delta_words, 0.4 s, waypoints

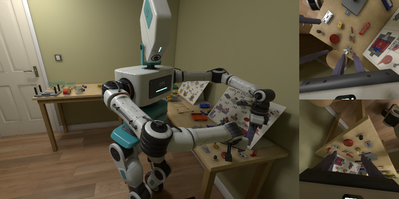R 410 474 572, 40 71 58, -82 0 57, 100. L 534 465 599, -1 100 1, 57 0 82, 30. Base. Camera 563, 1 36 93, 100 -2 0

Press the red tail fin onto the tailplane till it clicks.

R right 0 tipaway 0 L right 36 down 15 near 3 ccw 32 B500500500
